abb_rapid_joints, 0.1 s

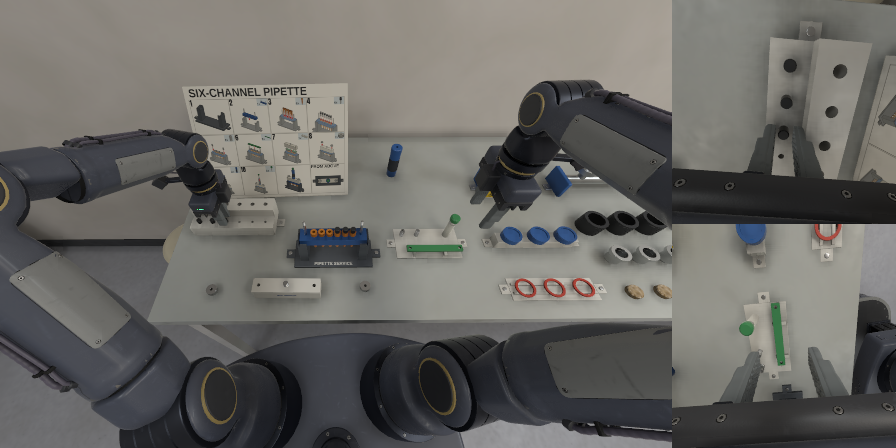R joints -5 -5 -12 106 -21 77 -87, 341 -331 977, 1 0 -100, -100 9 -1, 50. L joints 14 31 17 95 -33 61 -76, 484 246 837, -1 0 -100, 100 -9 -1, 17. Torso joints 403. Base. Head -6 55. Camera 44 -7 1406, 56 -6 -82, -10 -100 0
T_ROB_R: MoveAbsJ [-4.8,-4.5,-11.8,105.6,-21.2,76.7,-87.4], vmax, fine, tool0;
T_ROB_R: g_MoveTo 49.9;
T_ROB_L: MoveAbsJ [13.6,30.7,17.4,95.1,-33.3,60.9,-75.7], vmax, fine, tool0;
T_ROB_L: g_MoveTo 17.4;
Set_torso [403.4];
Set_base [0.0,0.0,0.0];
Set_head [-5.6,55.3];

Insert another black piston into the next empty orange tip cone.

T_ROB_L: MoveAbsJ [13.6,31.2,17.1,95.6,-33.7,59.8,-75.3], vmax, fine, tool0;
Set_base [0.1,0.0,0.0];
